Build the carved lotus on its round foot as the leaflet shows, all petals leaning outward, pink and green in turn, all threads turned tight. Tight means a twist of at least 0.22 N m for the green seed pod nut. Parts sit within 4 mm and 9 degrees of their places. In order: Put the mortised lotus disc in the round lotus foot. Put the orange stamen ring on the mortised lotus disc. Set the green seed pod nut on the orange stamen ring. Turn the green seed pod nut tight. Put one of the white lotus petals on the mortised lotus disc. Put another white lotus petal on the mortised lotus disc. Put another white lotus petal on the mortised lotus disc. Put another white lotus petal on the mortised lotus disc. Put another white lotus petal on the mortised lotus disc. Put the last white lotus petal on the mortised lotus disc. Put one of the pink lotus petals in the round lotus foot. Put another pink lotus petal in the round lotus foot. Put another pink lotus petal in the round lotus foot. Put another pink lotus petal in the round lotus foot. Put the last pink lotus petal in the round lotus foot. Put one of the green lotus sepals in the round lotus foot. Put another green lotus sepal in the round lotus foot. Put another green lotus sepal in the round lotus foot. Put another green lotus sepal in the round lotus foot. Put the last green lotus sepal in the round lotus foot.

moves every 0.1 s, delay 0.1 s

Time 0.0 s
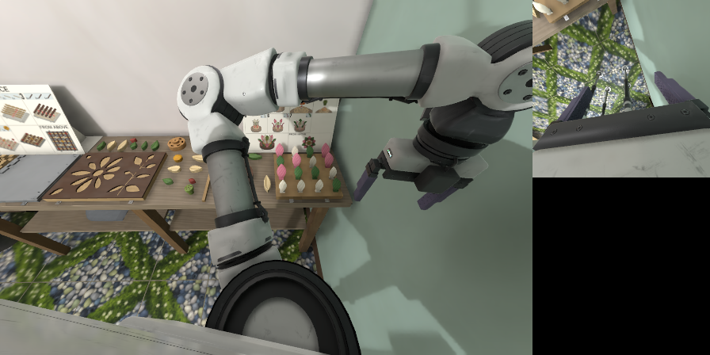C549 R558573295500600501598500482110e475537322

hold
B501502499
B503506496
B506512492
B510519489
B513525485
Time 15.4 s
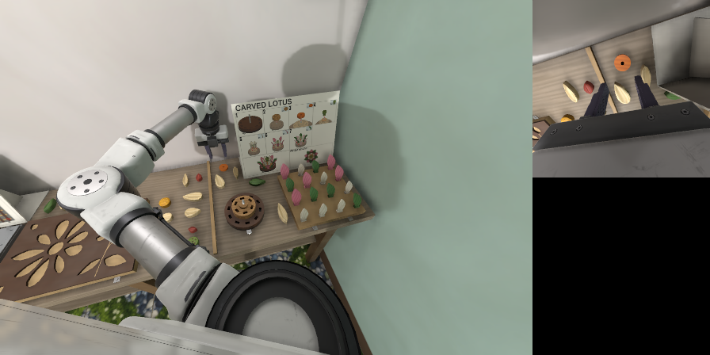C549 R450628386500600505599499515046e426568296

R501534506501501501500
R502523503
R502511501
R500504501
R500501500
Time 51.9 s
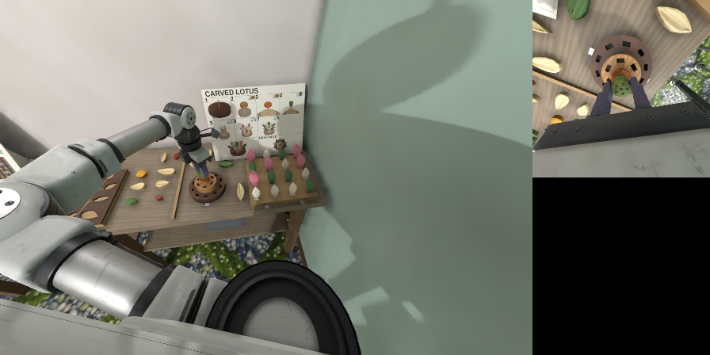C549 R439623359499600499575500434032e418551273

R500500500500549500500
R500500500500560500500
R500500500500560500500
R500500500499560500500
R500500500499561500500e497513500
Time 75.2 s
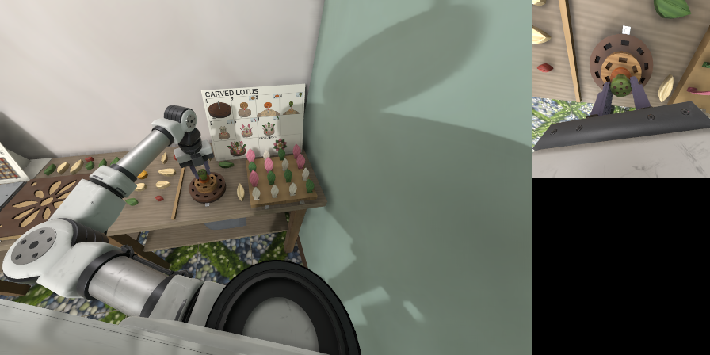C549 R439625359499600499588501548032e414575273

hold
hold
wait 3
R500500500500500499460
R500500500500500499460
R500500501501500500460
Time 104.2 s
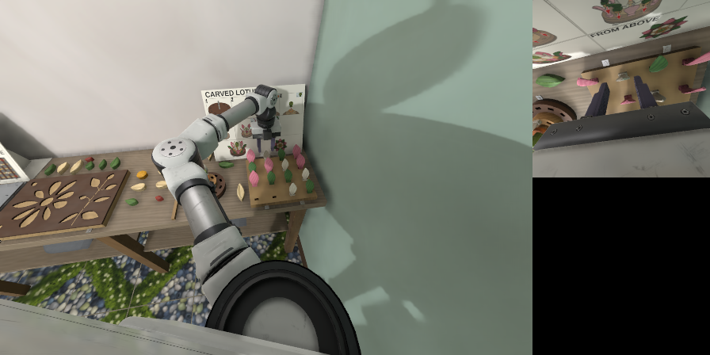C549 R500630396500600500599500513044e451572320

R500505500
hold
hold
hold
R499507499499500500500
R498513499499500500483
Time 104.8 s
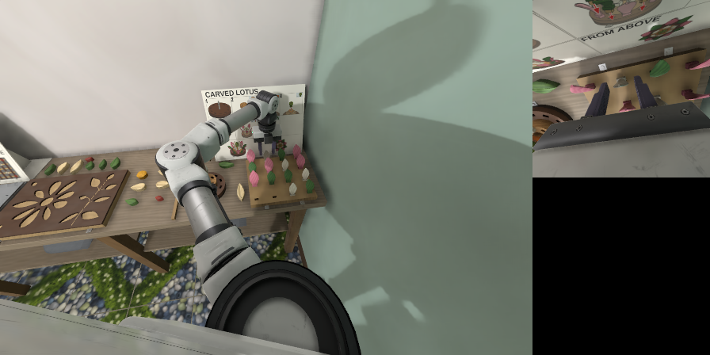C549 R500632396500600500599500513044e450572320

R499511499
hold
R500501500
hold
R500501500500500500497
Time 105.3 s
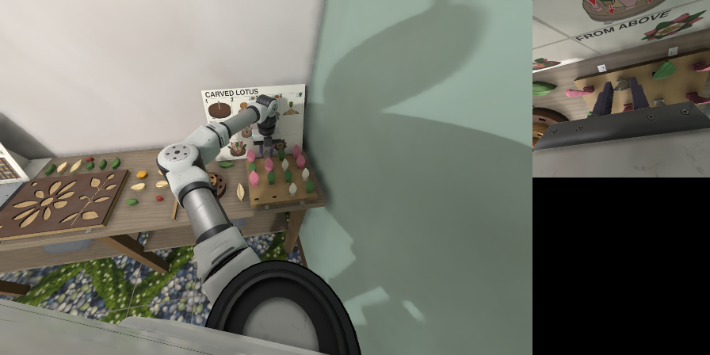C549 R500635396500600500599500513029e450574320

hold
hold
hold
R500496500500500500496
R500489500500500500509
R499474500
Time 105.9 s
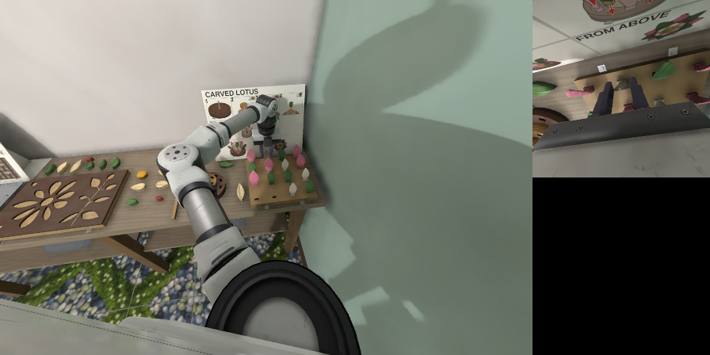C549 R500635396500600500599500513029e450574320

R497461498500498500500
R488452492499490500500
R477451485498480499500
R463456476498468499500
R453466468497460499500
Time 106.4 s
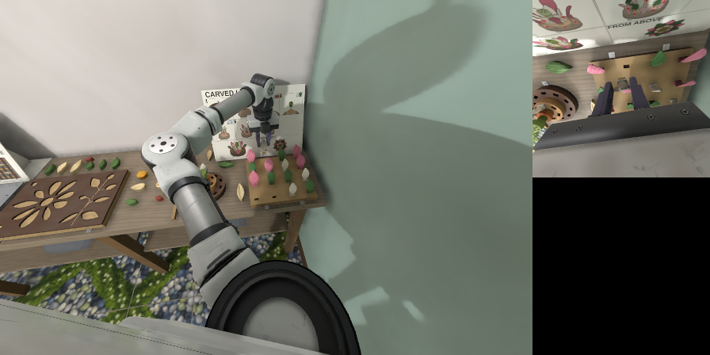C549 R493613392501600499595500533029e444561314

R447481464497455498500
R446493464497454497500
R446500464497454497500
R446500465498454497500
R446500465499454497500
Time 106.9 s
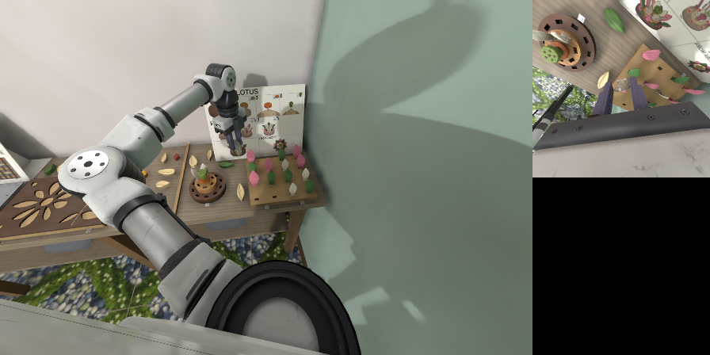C549 R468606375506600497549500587029e428558295

R446500465499454496500
R446500466500454496500
R447502467500455497500
R453510471500459498500
R463519477501466498500
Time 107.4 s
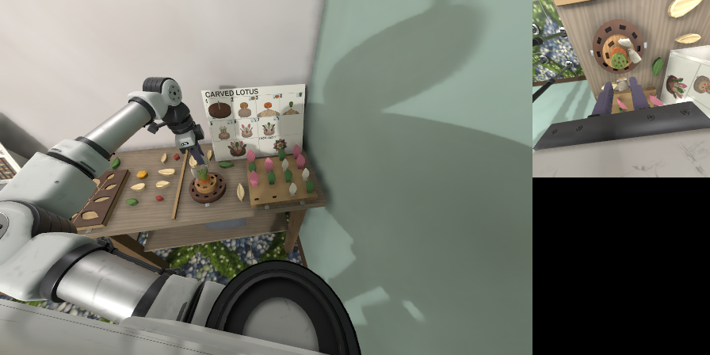C549 R440606358511599504469499595029e415557267

R479531487501479499500
R493537496500491500500
R501530501
R502518502
R501507501
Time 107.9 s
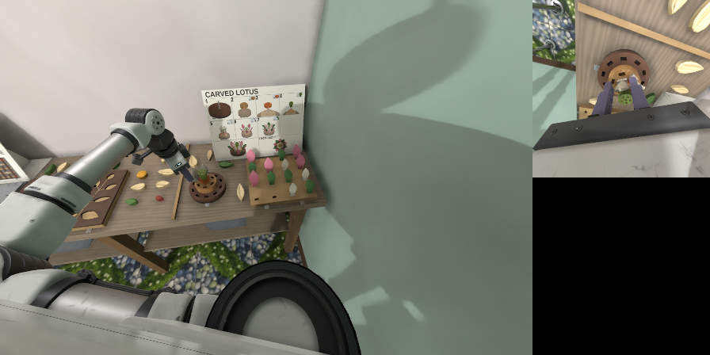C549 R430621352511599509439500579029e412564257

hold
R500500500
hold
R500501500
R500503500
R500506500
R500508500
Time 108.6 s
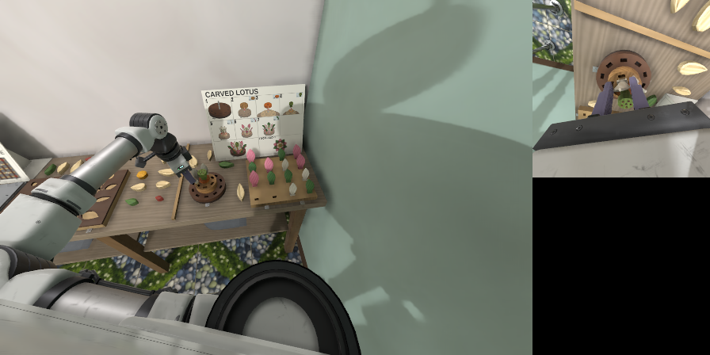C549 R430623352511599509439500579029e412565258

R501508500499501501500
R502507501497501504500
R502507502495500507500
R502506501495499506500
R501505501497500504500
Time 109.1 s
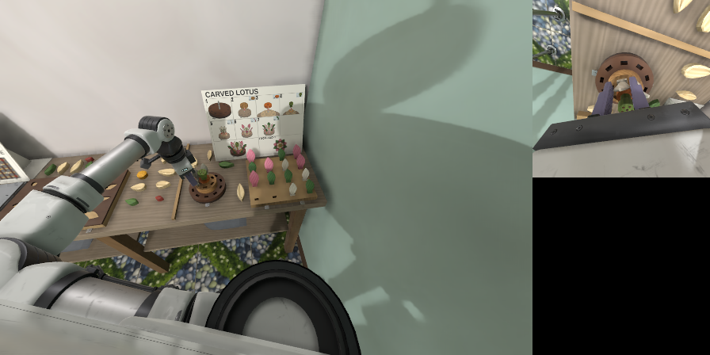C549 R431627353505600505440499580029e412564261

hold
hold
hold
R500501500500500500510
R500501500499500500505
hold
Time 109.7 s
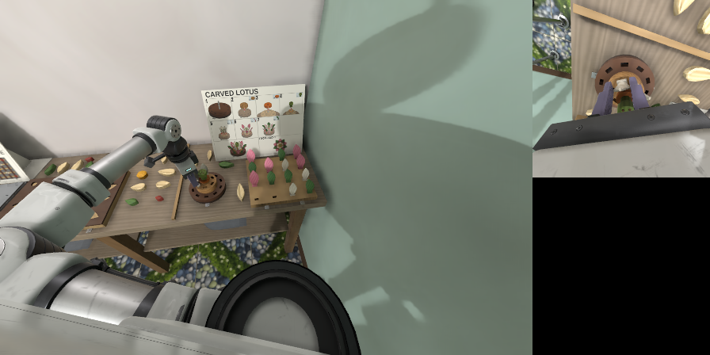C549 R431628353502600502440499580029e413563263

R500500500500500500500
R500500500
hold
hold
hold
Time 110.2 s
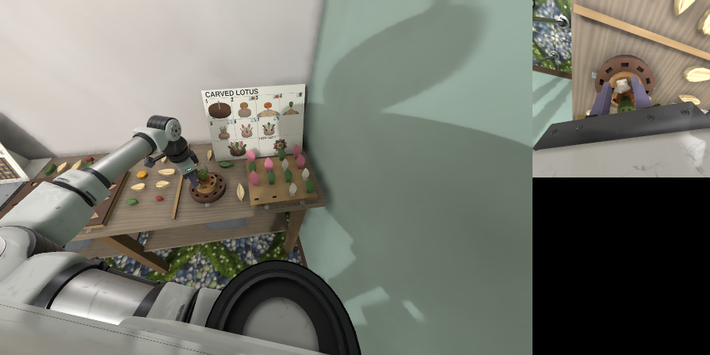C549 R431628353502600502440500580034e413563263

R500497500
R499491499
R501481499500502500500
R506471500500506500500
R520471506500516500510
R540481513500528500500
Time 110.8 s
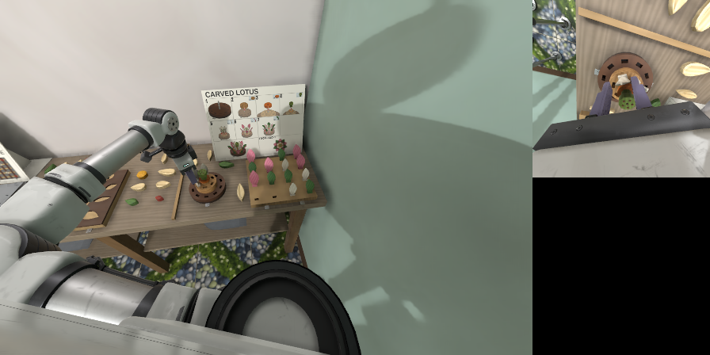C549 R432621353502600502443500582034e413560263

R556492519499538501500
R563498522499542501500
R565500523500544501500
R565500523500544500500
R565500522500544500500
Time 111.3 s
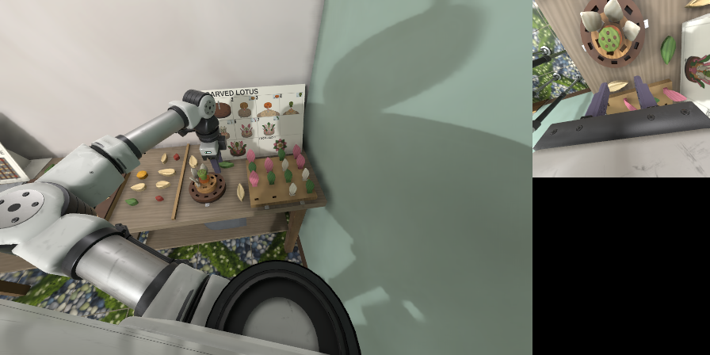C549 R459615362501600500504500600044e419558280

R565500522500544500500
R566500523501544500500
R566500524501543500500
R565504523501543500500
R564511522501543500500
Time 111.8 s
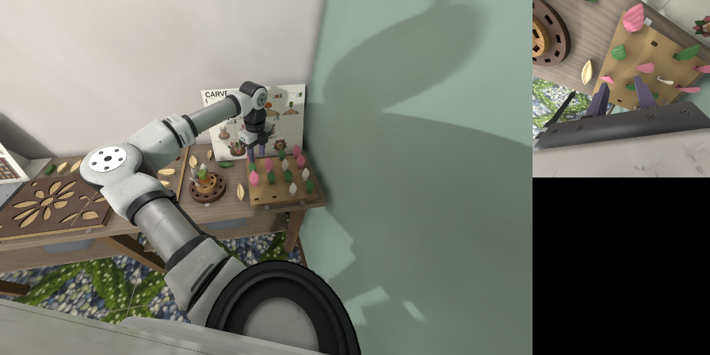C549 R497615374500600499579500561044e439561310

R555523519501538500500
R541536515501528500500
R524537509501517500500
R510527504
R502514501
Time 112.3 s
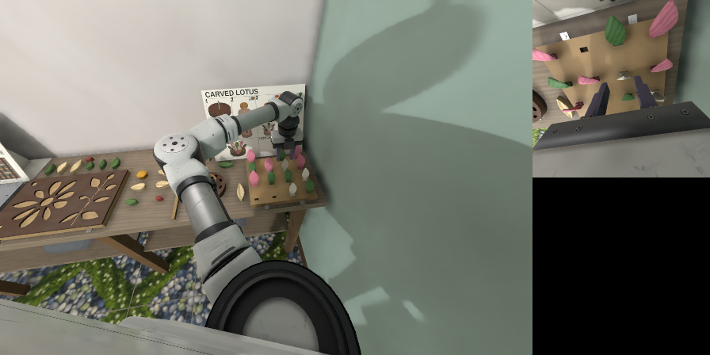C549 R519630382500600499599500513044e452570321

hold
R499501500500500500500
hold
hold
R500507500
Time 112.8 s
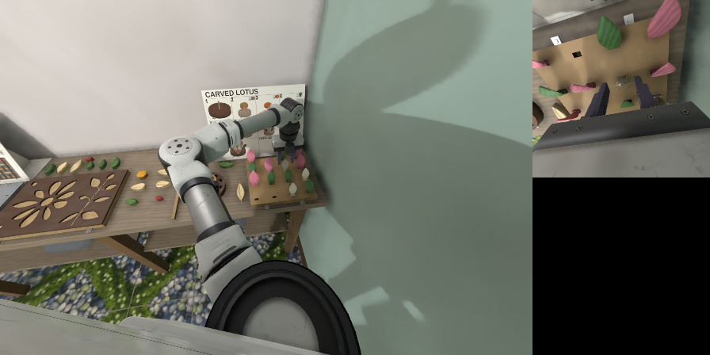C549 R519632382500600500599500513044e452570321

R500513501500500500483
R500511501
hold
hold
hold
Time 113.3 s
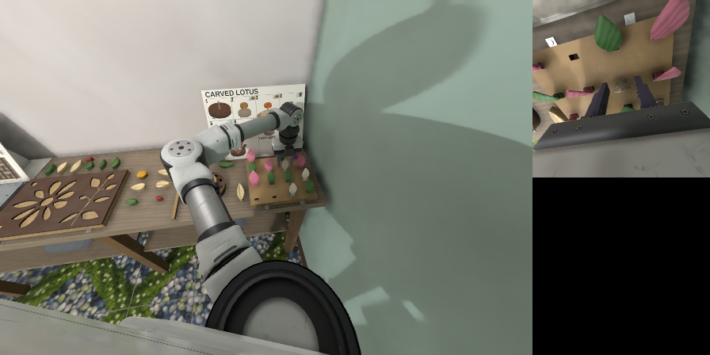C549 R519635382500600500599500513031e452572322

hold
R500500500500500500497
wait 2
R500496500500500500496
R500489500499500500509
R500475500
R498462499500497500500
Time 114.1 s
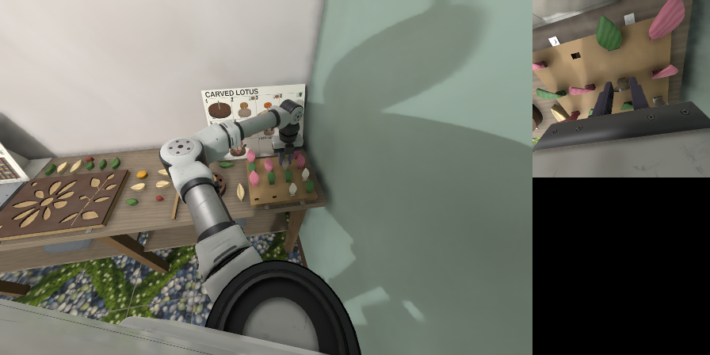C549 R519631382500600499599500513029e453570321

R490456495500488500500
R480459489499477500500
R467472483498462499500
R458485479498451498500
R453495477498446498500
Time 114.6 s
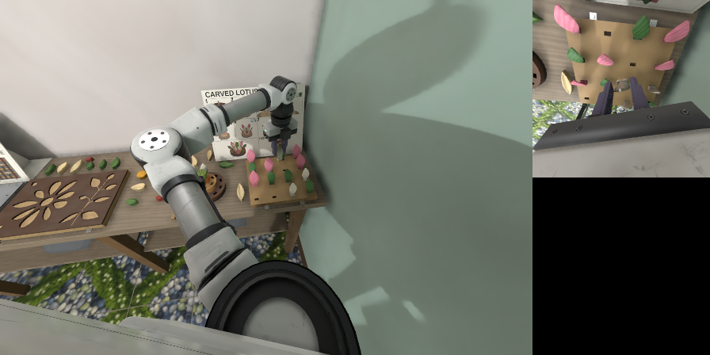C549 R509614377501600499585500552029e446561316

R453499476497445498500
R453501476498444498500e466497459
R453500477499444497500e468498456
R453500477500444497500
R453499478500444497500
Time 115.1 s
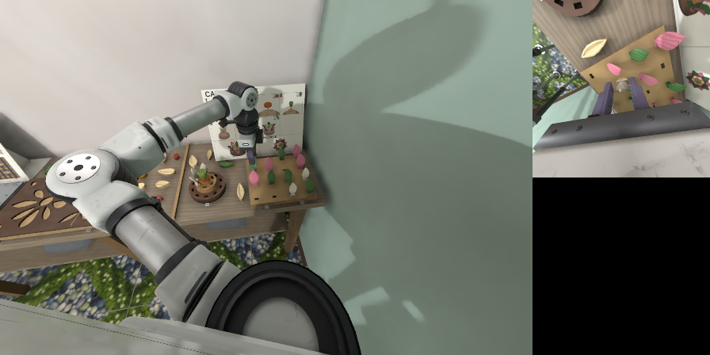C549 R484613365507600501502499600029e428558295

R453500478500444498500
R452500478500444498500
R451500477501444498500
R451500477502445499500
R452501478502446500500
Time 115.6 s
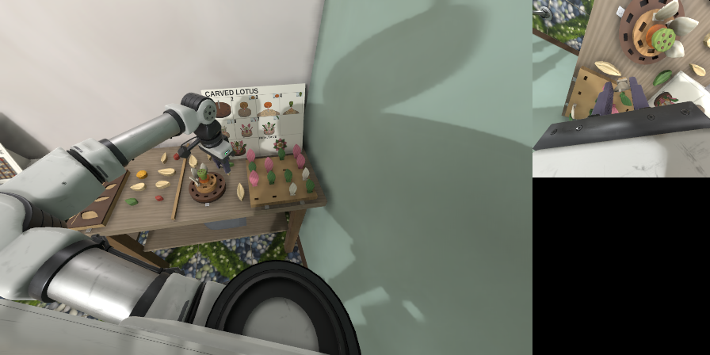C549 R457613353505599510411499546029e416551265

R455503481502449500500
R465512487501461500500
R476521495501474500500
R488522501500487500500
R496516503
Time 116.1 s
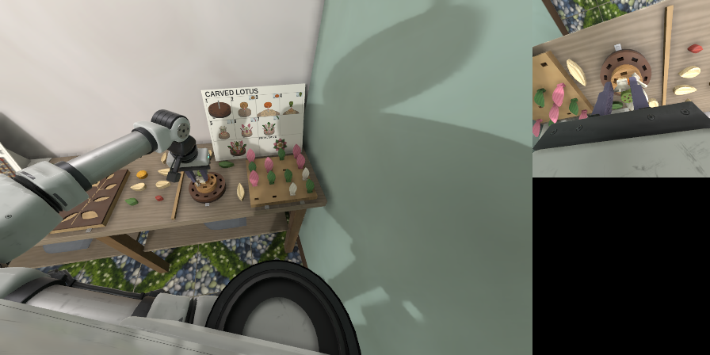C549 R441620347498599513401499487029e415549254

R500508502
R500503501
hold
hold
R500503501501500500500
R500506501
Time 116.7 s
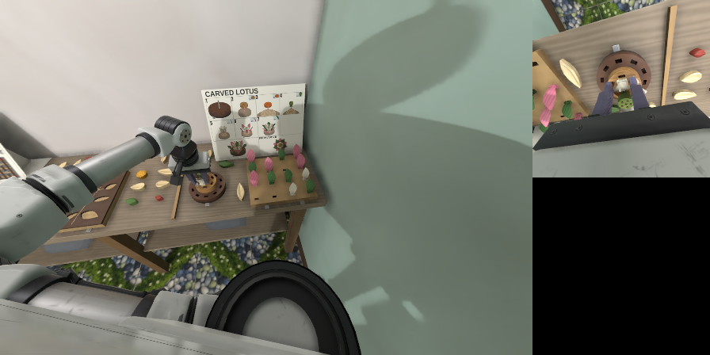C549 R441622348497599513401499487029e414550255

R500508501
R500508501499501500500
R500508502496501499500
R500507503492500498500
R500506502492500499500
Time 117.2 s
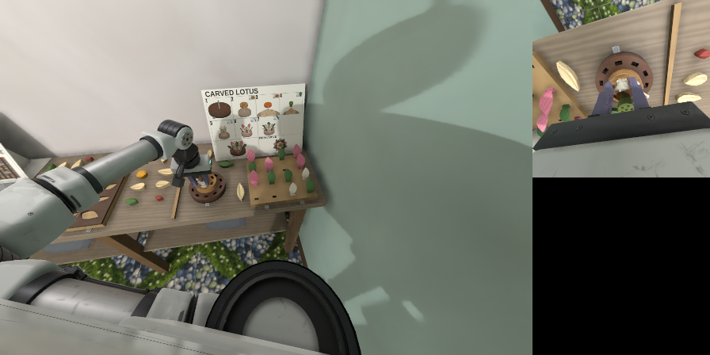C549 R441626349499600508401500487029e414553259

R500505501495500500500
R500503500498500500500
hold
hold
R500500500500500500510
R500500500500500500505
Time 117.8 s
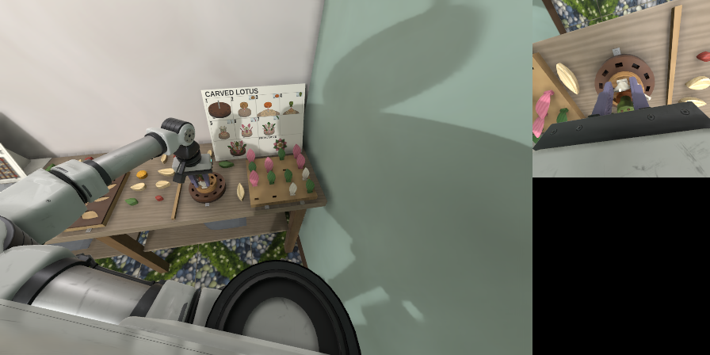C549 R440627349499600504401500487029e415553262

hold
hold
R500498500
R500493499
R500483498
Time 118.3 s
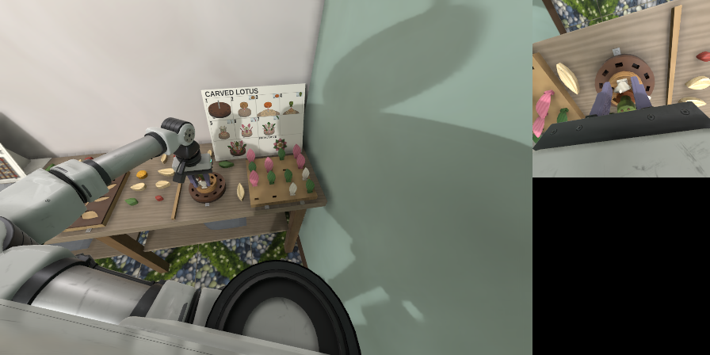C549 R441627349499600504401500487034e415553262

R501472496
R507471495500506500510
R517479497500517500500
R529490500499531500500
R541497502499544500500
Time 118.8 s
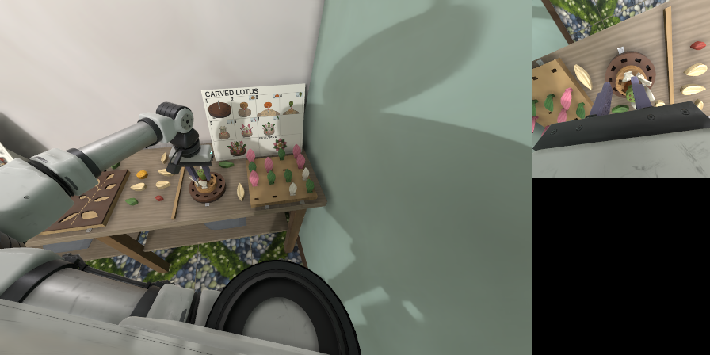C549 R445615347500600504400500503034e416548260

R548500501499552500500
R551500501500555500500
R551500501500556500500
R552500502499556500500
R551500502499556500500
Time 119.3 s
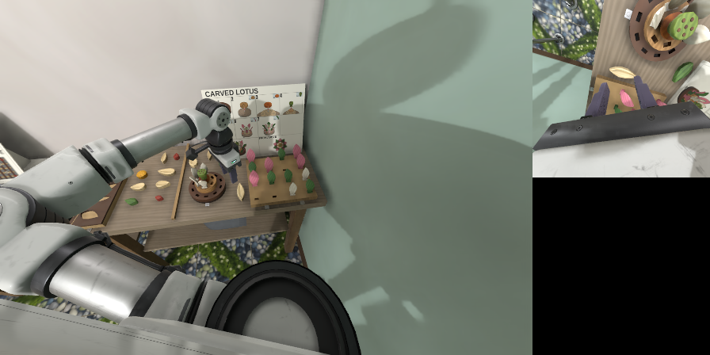C549 R470615348502600502445499583044e417552271

R551500501500556501500
R551500501500555500500
R551500502500555500500
R550501503500556500500
R551501502501556500500
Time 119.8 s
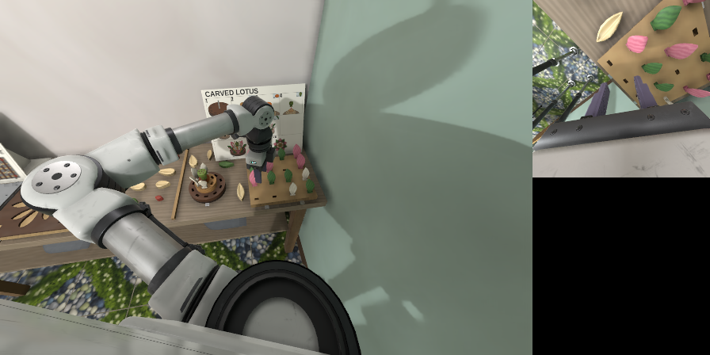C549 R499615349501600499550500587044e427557294

R550505501501555500500
R549514501501554500500
R541526502501545500500
R529535501500532500500
R516534500500519500500
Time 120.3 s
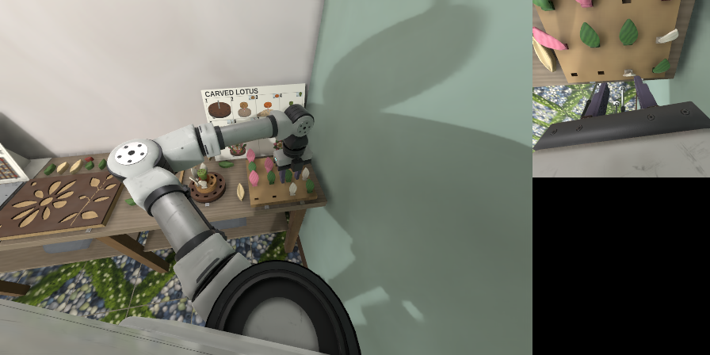C549 R521623349500600500597500524044e438563309

R507524500
R501512500
R500504500
hold
R500500500
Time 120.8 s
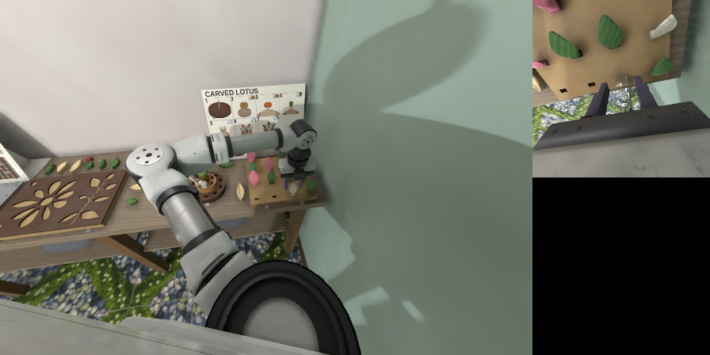C549 R524631349500600500599500513044e441569313

hold
R500504500
R501510501
R501511502500500501483
hold
R500501500500500500500
hold
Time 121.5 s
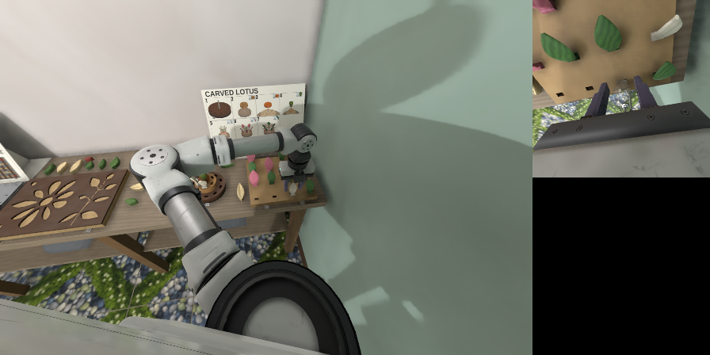C549 R524635350499600500599501513035e442570313

hold
R500500500500500500497
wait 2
R500495500500500500496
R500487500500500500509
R500475500500499500500
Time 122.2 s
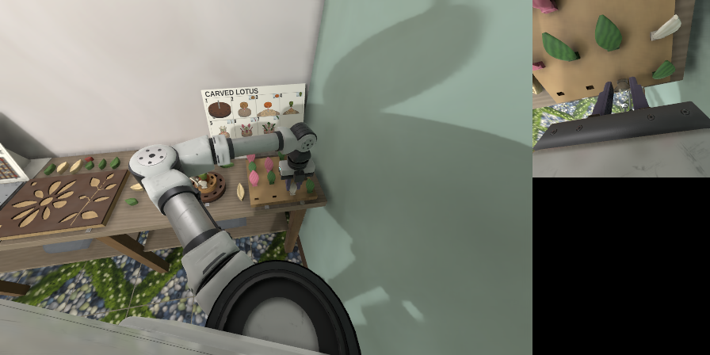C549 R524633350500600500599500513029e441570313

R498468501500497500500
R491474501499486500500
R483485501499472500500
R475494501498457499500
R470498501498448499500
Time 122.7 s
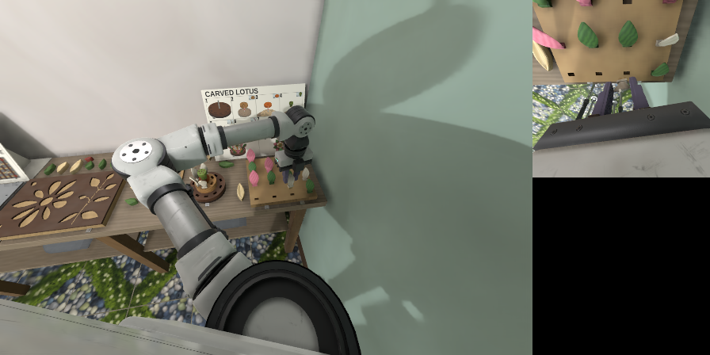C549 R519622350500600499592500540029e439563310

R467500501498443498500
R466500501499442498500
R466500502499442498500
R466500502499442499500e482495473
R467500503500442499500e483496473
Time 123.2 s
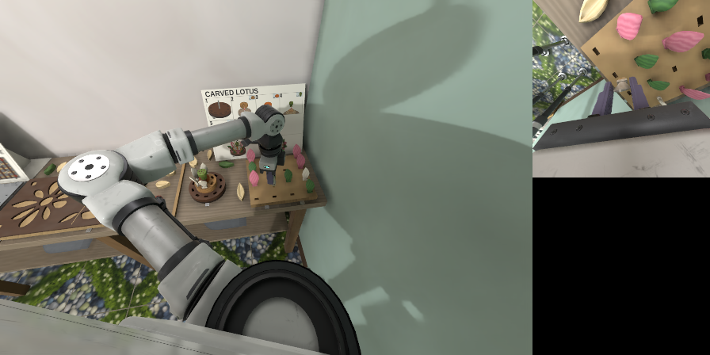C549 R500622351505600500502500600029e427559295

R466500503501442498500
R466500502501442498500
R465500502501442499500
R465500503501442499500
R465500503502442499500
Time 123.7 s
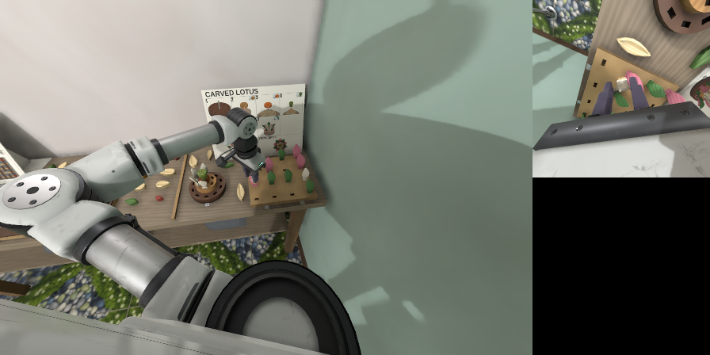C549 R484622352505600507420500561029e421556283

R464500502502442500500
R464500502502442501500
R464500502502441501500
R464500501502442501500e501488491
R464499501502443501500e497504494
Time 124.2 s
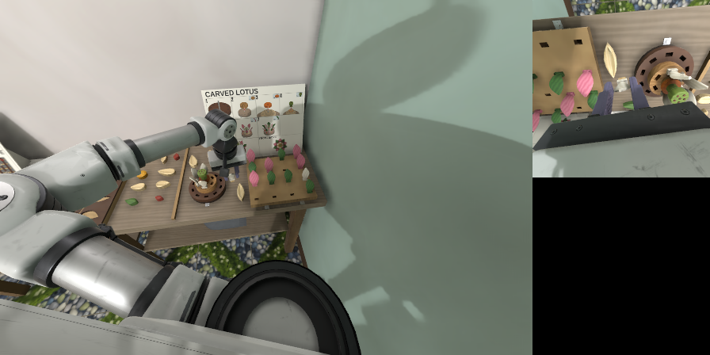C549 R465622354495599511408499461029e419549274

R466499500501446502500e497507497
R474501500500457502500
R482500500500470502500
R487500502500485501500
R489500503500495500500
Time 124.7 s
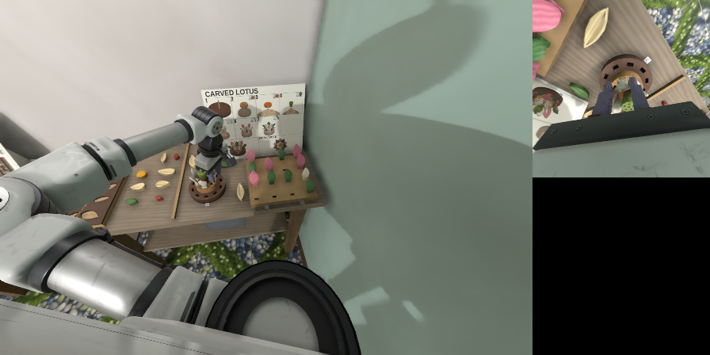C549 R451622354486599505461499408029e419548272

R493500503
hold
hold
hold
R500503500501500500500
R501506500502500500500
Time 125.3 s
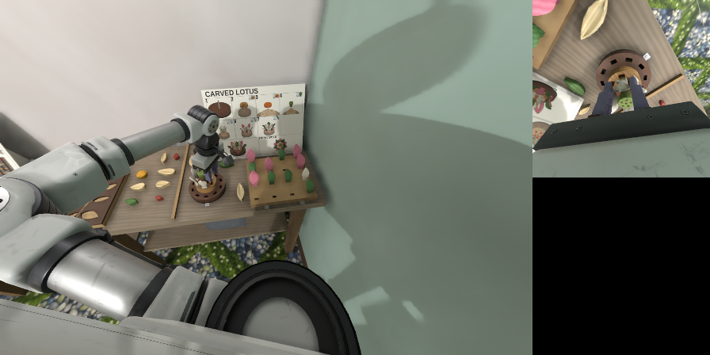C549 R449622355486599505462499408029e419549272

R500508500
R500509500500500499500
R498508501498500496500
R498507502497500492500
R498506501497500492500
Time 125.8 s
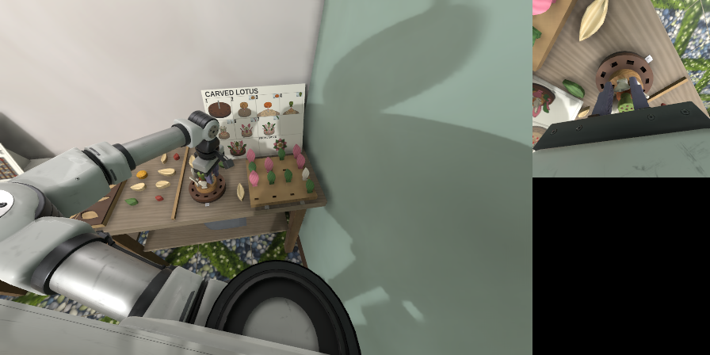C549 R449626355488599505462500408029e418551272

R498505500
R499503500
R500501500500500499500
hold
hold
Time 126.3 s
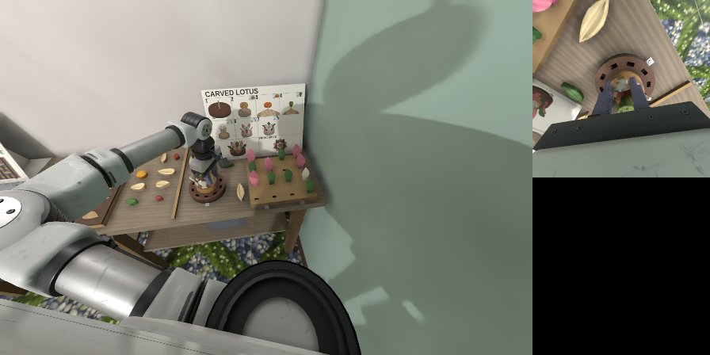C549 R448628355496600502462500408029e417555272

R500501500500500500510
R500501500500500500505
hold
hold
R501499500
R507494498500505500500
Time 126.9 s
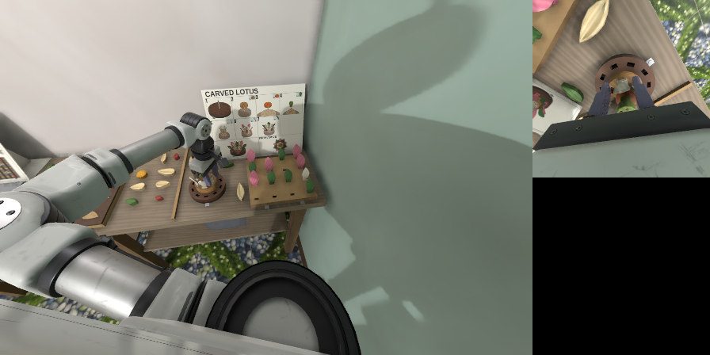C549 R448628355496600502462501408039e417555271

R515491495500512500500
R525492493500526500500
R534496491500540500500
R540498491499550500500
R542500492499554500500
